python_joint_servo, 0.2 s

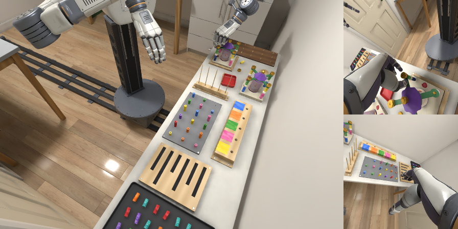R joints 91 46 -70 123 -114 97 -110, 504 -148 1089, 0 0 -100, 100 0 0, 96, tips 15 -12 123, 21 106 124, 4 106 125, -13 107 122, -28 104 102. L joints 100 67 -112 96 131 -69 -85, 469 301 922, 0 0 -100, 20 98 0, 16, tips 15 -26 124, 15 -69 125, 6 -43 74, -9 -40 66, -21 -39 59. Torso joints 672. Base. Camera 1014 -471 1517, -44 38 -81, 61 79 4
right.servo_j([1.590, 0.807, -1.215, 2.139, -1.990, 1.693, -1.913])
right.gripper.move(0.096)
right.move_thumb(0.015, -0.012, 0.123)
right.move_index(0.021, 0.106, 0.124)
right.move_middle(0.004, 0.106, 0.125)
right.move_ring(-0.013, 0.107, 0.122)
right.move_little(-0.028, 0.104, 0.102)
left.servo_j([1.739, 1.162, -1.956, 1.673, 2.280, -1.210, -1.483])
left.gripper.move(0.016)
left.move_thumb(0.015, -0.026, 0.124)
left.move_index(0.015, -0.069, 0.125)
left.move_middle(0.006, -0.043, 0.074)
left.move_ring(-0.009, -0.040, 0.066)
left.move_little(-0.021, -0.039, 0.059)
torso.move(0.672)
base.move(0.000, 0.000, 0.000)

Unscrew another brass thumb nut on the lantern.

right.servo_j([1.590, 0.808, -1.215, 2.140, -1.990, 1.692, -1.913])
left.servo_j([1.708, 1.009, -1.938, 1.536, 2.290, -1.491, -1.877])
left.move_thumb(0.015, -0.025, 0.124)
left.move_index(0.015, -0.068, 0.125)
left.move_middle(0.006, -0.044, 0.074)
left.move_ring(-0.010, -0.040, 0.065)
